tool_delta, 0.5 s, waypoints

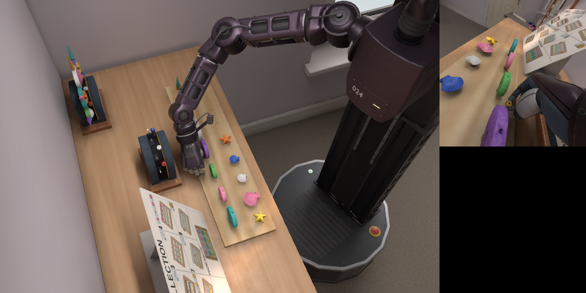R -52 1191 679, 23 97 3, 8 1 -100, 5, tips 13 26 105, 13 52 105, 5 37 63, -8 34 56, -18 33 50. Base. Camera 1215, 0 84 54, 100 0 0

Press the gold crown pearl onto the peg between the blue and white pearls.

R500501502500500500495t500512497i501490497m500500497r500500497l500500498
